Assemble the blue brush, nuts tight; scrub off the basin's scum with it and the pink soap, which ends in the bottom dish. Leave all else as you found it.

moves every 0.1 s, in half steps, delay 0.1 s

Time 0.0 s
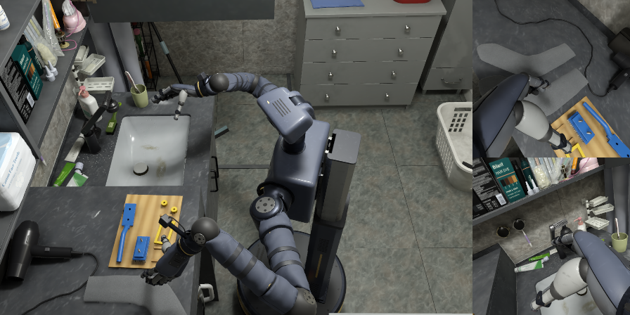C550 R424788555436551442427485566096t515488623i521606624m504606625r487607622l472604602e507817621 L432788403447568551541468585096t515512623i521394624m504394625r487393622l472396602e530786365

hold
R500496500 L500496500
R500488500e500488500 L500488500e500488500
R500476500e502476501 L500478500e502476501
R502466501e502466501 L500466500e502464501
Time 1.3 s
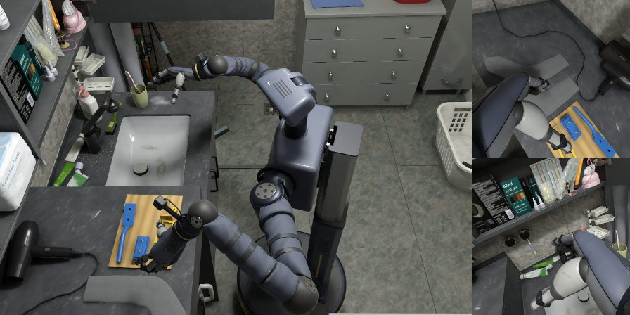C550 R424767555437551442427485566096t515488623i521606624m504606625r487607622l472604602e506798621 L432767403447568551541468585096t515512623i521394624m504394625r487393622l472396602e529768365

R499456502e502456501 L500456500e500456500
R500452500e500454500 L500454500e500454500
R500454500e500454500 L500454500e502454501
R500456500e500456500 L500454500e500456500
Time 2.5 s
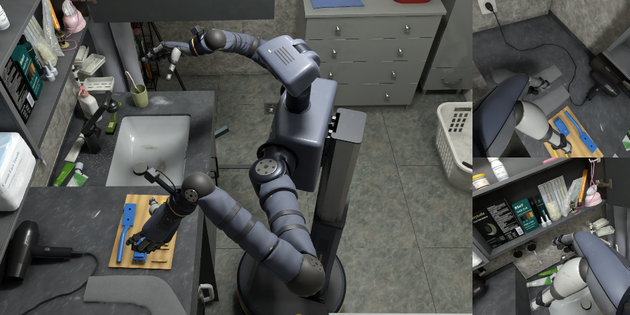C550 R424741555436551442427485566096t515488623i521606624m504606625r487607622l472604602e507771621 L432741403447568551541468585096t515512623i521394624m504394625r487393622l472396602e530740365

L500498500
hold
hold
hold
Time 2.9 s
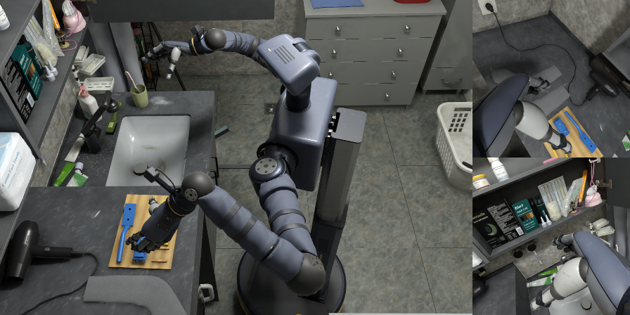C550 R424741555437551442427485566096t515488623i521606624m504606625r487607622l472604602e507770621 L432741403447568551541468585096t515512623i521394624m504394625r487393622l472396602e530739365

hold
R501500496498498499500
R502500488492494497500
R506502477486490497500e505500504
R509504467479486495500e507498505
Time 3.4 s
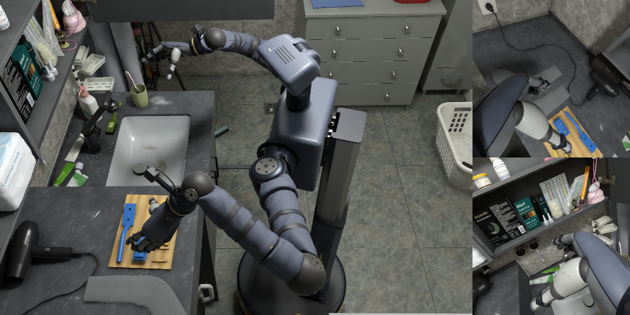C550 R424741553439549438425488565096t515488623i521606624m504606625r487607622l472604602e507770621 L432741403447568551541468585096t515512623i521394624m504394625r487393622l472396602e530739365

R515502458471482492500e507500505
R520500450465478490500e507502505
R525498441458476487500e507502505
R531496437449474482500e504504499
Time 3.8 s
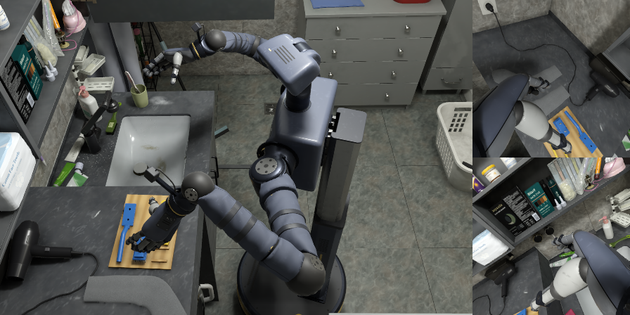C550 R428741543451536421416506554096t515488623i521606624m504606625r487607622l472604602e508770622 L432740403447568551541468585096t515512623i521394624m504394625r487393622l472396602e530739365

R538490435443472476500e509504505
R545482437436470471500e509502503
R550472443430468465500e509504503
R549462451423468458500e509504503
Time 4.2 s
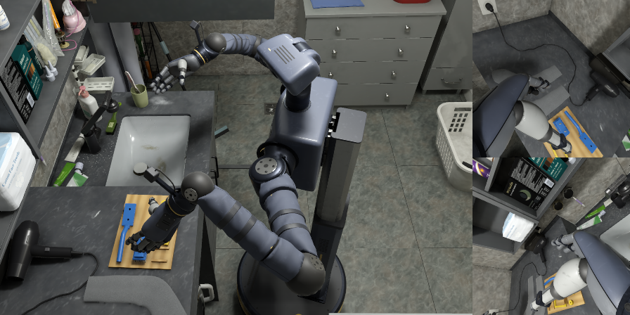C550 R437737528474503404412541525096t515488623i521606624m504606625r487607622l472604602e509771622 L432741402447568551541468585096t515512623i521394624m504394625r487393622l472396602e530739365

R547452462419470453500e513502507
R543444475413472446500e514504507
R535440491409472439500e513506505
R523438508407472432500e513506505
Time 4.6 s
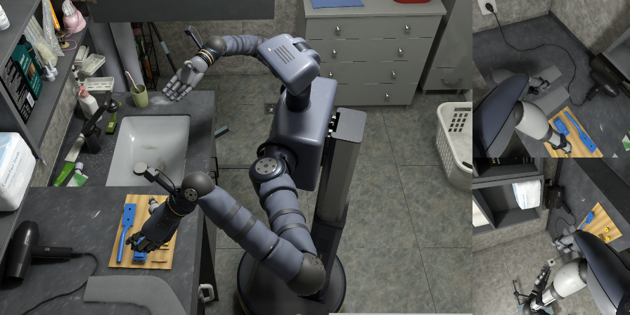C550 R447724521485452414434570472096t515488623i521606624m504606625r487607622l472604602e512772623 L432741403447568551541468585096t515512623i521394624m504394625r487393622l472396602e530739365

R507438524404472428500e511504504
R491446539404476424500e513506505
R473460552403478419500e513508505
R461476563403478419500
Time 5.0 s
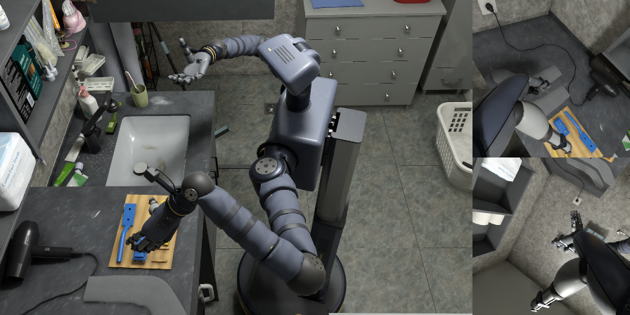C550 R447711529460419458480553417096t515488623i521606624m504606625r487607622l472604602e515772625 L432740403447568551541468585096t515512623i521394624m504394625r487393622l472396602e530739365

R448496571404482418500
R440516574404486418500
R438538574406490418500
R441562572408494419500
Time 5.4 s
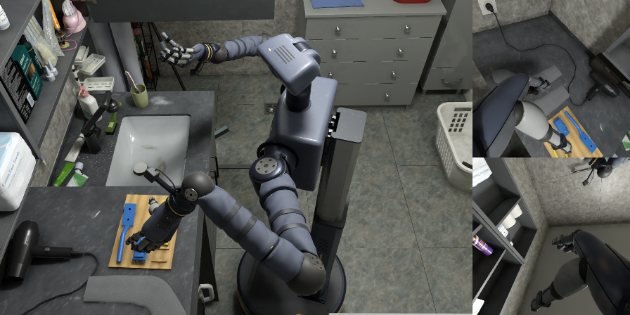C550 R434712546418443503505487401096t515488623i521606624m504606625r487607622l472604602e518773626 L432740403447568551541468585096t515512623i521394624m504394625r487393622l472396602e530738365

R446580568413500423500
R454594560416504424500
R465602551421508428500e511500506
R478606543428512432500e511496506
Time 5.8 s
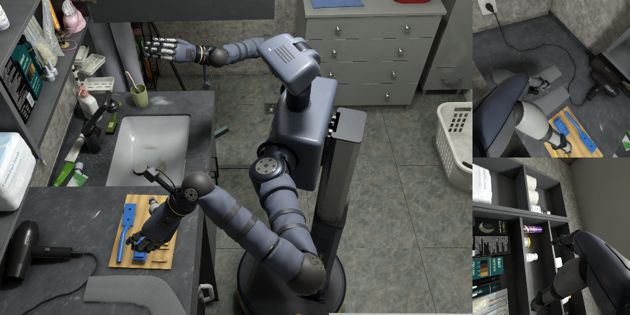C550 R422732560402506521481432429096t515488623i521606624m504606625r487607622l472604602e520775626 L432740403447568551541468585096t515512623i521394624m504394625r487393622l472396602e530738365

R491606537435514437500e509496503
R502604530442516442500e509500503
R510598525449518446500e508502503
R517590519458518451500e508500503
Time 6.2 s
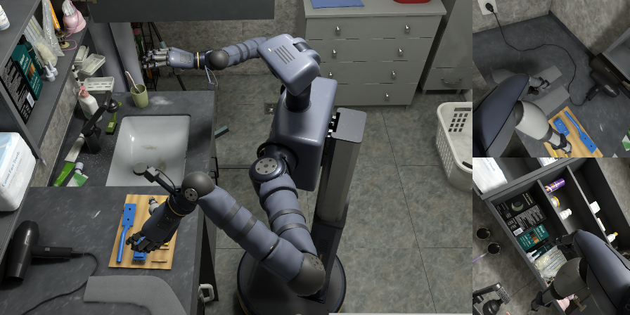C550 R421757568419556515442425469096t515488623i521606624m504606625r487607622l472604602e523775627 L432740403447568551541468585096t515512623i521394624m504394625r487393622l472396602e530739365

R521578514464518458500e506500502
R522566510471516462500e504500501
R521552507477514469500e502500501
R517540506483512477500e500496500
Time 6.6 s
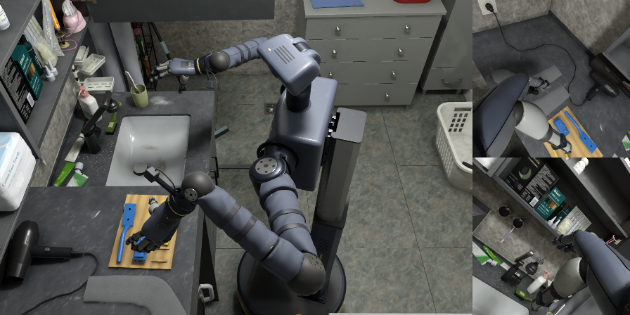C550 R427774570441581506419441495096t515488623i521606624m504606625r487607622l472604602e524775628 L432740403447568551541468585096t515512623i521394624m504394625r487393622l472396602e530739365

R514528503489508483500e500502500
R508514501495504490500
R504506501
hold
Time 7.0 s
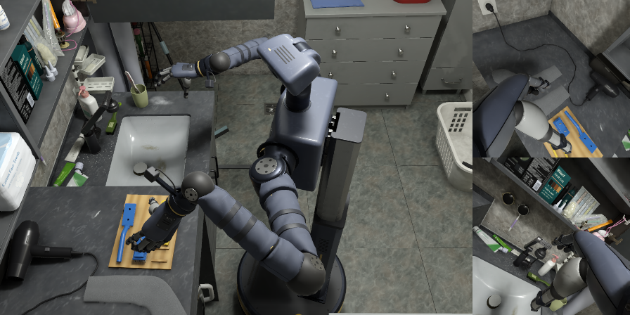C550 R429779570450587503413450504096t515488623i521606624m504606625r487607622l472604602e524775628 L432740403447568551541468585096t515512623i521394624m504394625r487393622l472396602e530739365

R500500500
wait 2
Lr500501500
Li501500500m501500500r500518501l500505503
Li502500500r501547490l503533506
Lm502500500r502563461l507560489
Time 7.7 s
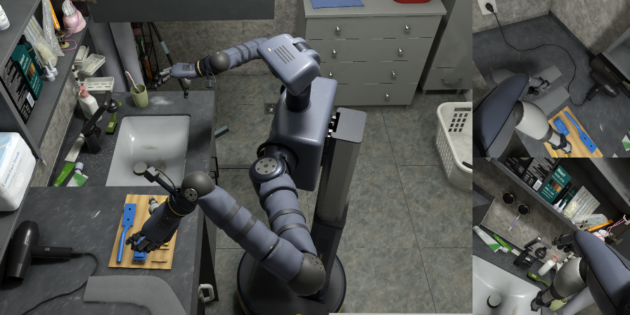C550 R429780571450587503413450504096t515488623i521606624m504606625r487607622l472604602e524775628 L432740403447568551541468585096t515512623i521394624m504394625r487397622l472396603e530739365

Li502500500r502546449l507559460
Lr501520456l502532454
Ll500507468
Lr501500493l501498489
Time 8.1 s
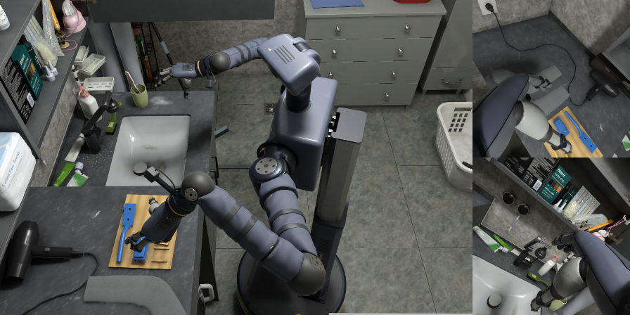C550 R429780571450587503413450504096t515488623i521606624m504606625r487607622l472604602e524775628 L432740403447568551541468585096t515512623i524395624m506394625r489460574l478463572e530739365

L500502500t500497501i500506501m500503500r501500497l501499496
L495512507494508500500t500489501i500515501m500512500
L489526513486520497500t500489501i500514501m500512500r500500499
L479548524476536496500t500487500i500511500m500512500
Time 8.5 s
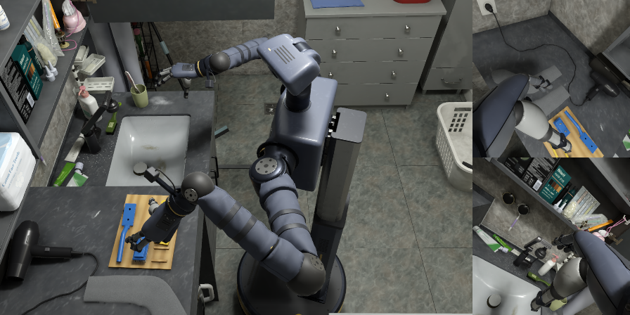C550 R429780570450587503413450504096t515488623i521606624m504606625r487607622l472604602e524775628 L432741403448569551542469585094t515509624i524402626m506398625r490460566l479461560e530739365

L469570534466550494500t500489500i500511500m500512500
L462584542458558494500t500487500i500504500m500512500
L461588544456562493500t500493500i500504500m500505500
L461590546455564495500t500495500i500503500m500505500
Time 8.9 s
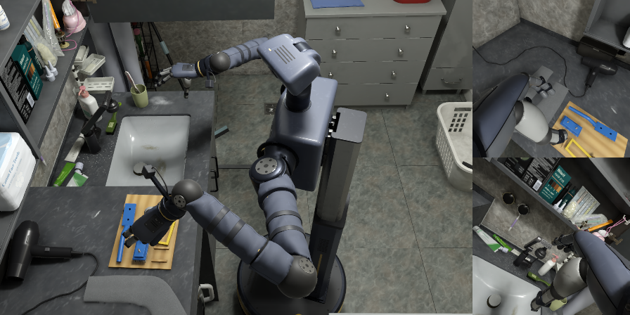C550 R429779570450587503413450504096t515488623i521606624m504606625r487607622l472604602e524775628 L427756409468582547568486572063t515493624i524416626m506414625r490460566l479461560e524740364

L462592548455564495500t500498500i500502500m500502500
L464592549453562494500t500490499i500506499m500506499r500500498l500500498
L464592549454562492500t500498500i500501500m500502500r499500500l500500499
L465592545456562493500t500501500m501500500r500500501
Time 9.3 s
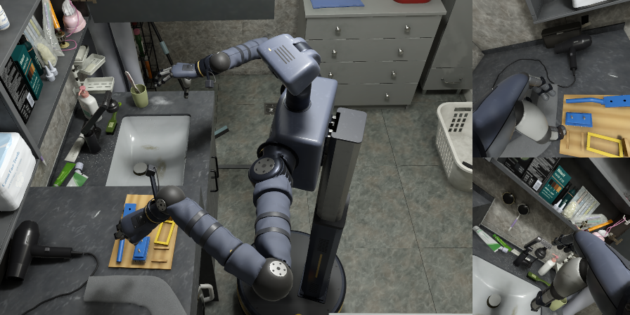C550 R429779570450587503413450504096t515488623i521606624m504606625r487607622l472604602e524775628 L419776419490596526594500534053t515487624i524419625m506419625r490460565l478461560e509742363

L472590539460558494500m500498500l501500501
L482588528473538497500m500499500
L490586516
L498570506499502502500
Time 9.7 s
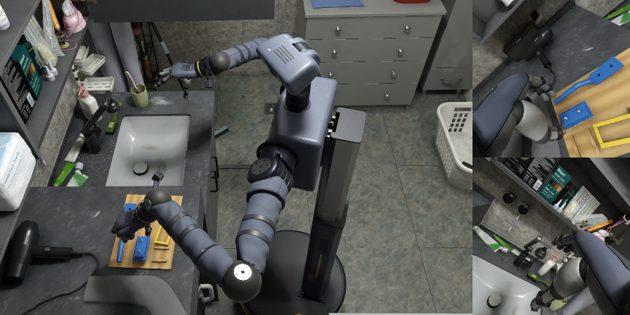C550 R429780571450587503413450504096t515488623i521606624m504606625r487607622l472604602e524775628 L414795426501600500600499496054t515487624i524419626m506419625r490460566l479461560e493748365

L502552501
L502530501
L500510500500500500500
hold
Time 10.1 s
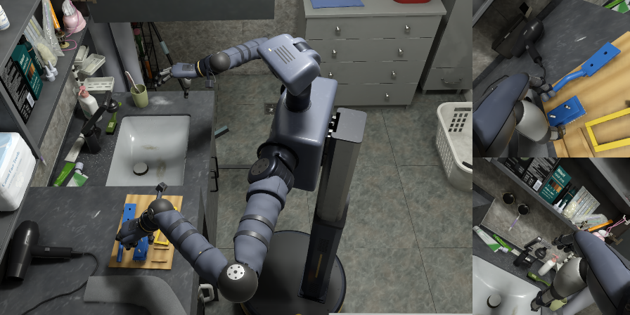C550 R429779570450587503413450504096t515488623i521606624m504606625r487607622l472604602e524775628 L413807427500600500600500494054t515488624i524419626m506419625r490460566l479461560e492749366

L500498500
L500500500
L500508500
L499520502
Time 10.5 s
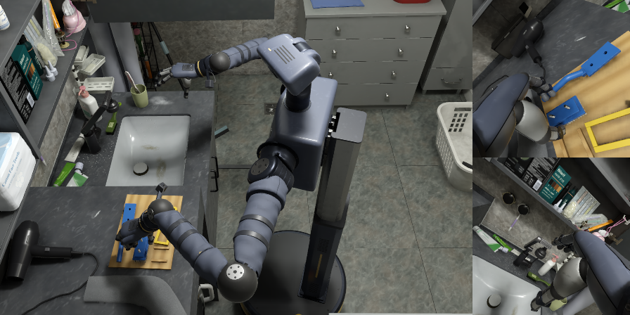C550 R429780571450587503413450504096t515488623i521606624m504606625r487607622l472604602e524775628 L413807427500600500600500494054t515488624i524419626m506419625r490460566l479461560e492749366

L499530502
L500534500
L502532501
L502526501
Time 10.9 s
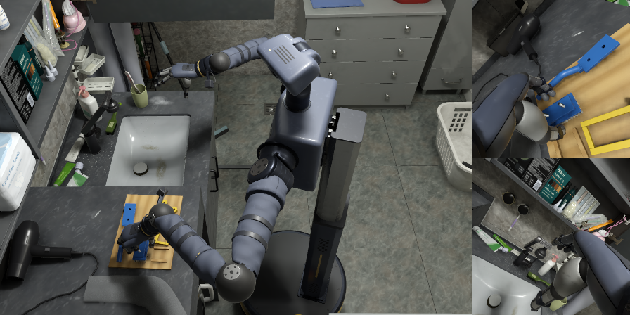C550 R429780571450587503413450504096t515488623i521606624m504606625r487607622l472604602e524775628 L413814427500600500600500494054t515488624i524419626m506419625r490460566l479461560e491750366

L500516500
L500506500
hold
Lt500496500i500503500m500503500
Lt500494500i500510500m500510500
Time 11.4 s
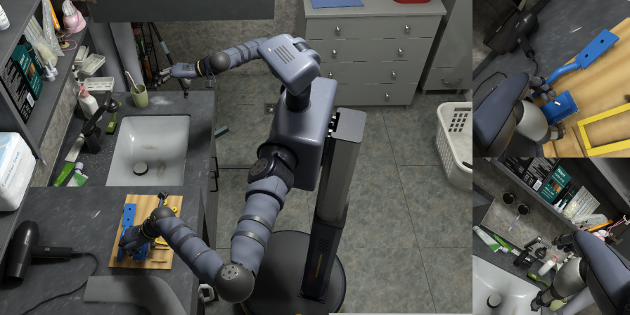C550 R429780571450587503413450504096t515488623i521606624m504606625r487607622l472604602e524775628 L413817427500600500600500494054t515488624i524419626m506419625r490460566l479461560e490751366

hold
Lt500496500i500506500m500505500
Lt500496500i500503500m500503500
Lt500495499i500504499m500502499r500500499
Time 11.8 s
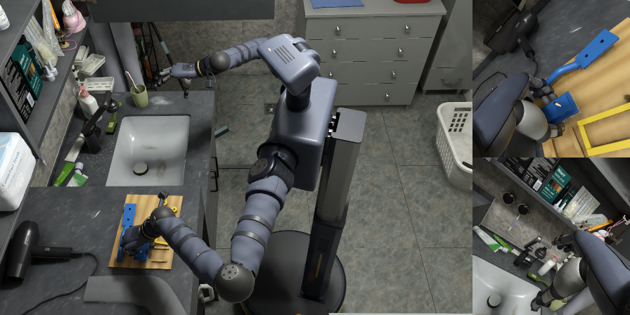C550 R429780571450587503413450504096t515488623i521606624m504606625r487607622l472604602e524775628 L413817427500600500600500494040t515483624i524428626m506427625r490460566l479461560e490751366

Lt501487498i499507498m500506498r500500497l500500498
Lt501480496i499511497m500509497
Li499510498r500500497l501500497
Lt502480496i499511498m500510498r500500497l501500497
